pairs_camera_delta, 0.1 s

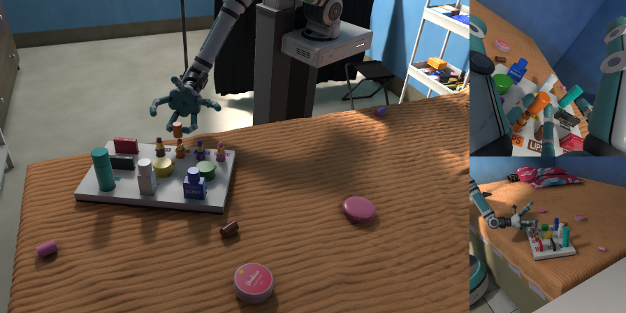R -161 -102 1151, -12 61 -78, -94 18 28, 128, tips 0 -119 127, 112 -36 129, 38 53 146, -18 26 146, -31 -10 147. Base. Camera 1398, 1 -81 -59

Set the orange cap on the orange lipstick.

position x=+1 y=+0 z=+0 rotation rx=+0.1 ry=-0.1 rz=+0.1 grip=-2 thumb thumb_x=+0 thumb_y=-1 thumb_z=-1 index index_x=+0 index_y=+0 index_z=+0 middle middle_x=+1 middle_y=+0 middle_z=+0 ring ring_x=+0 ring_y=-4 ring_z=-1 little little_x=+2 little_y=+4 little_z=-1
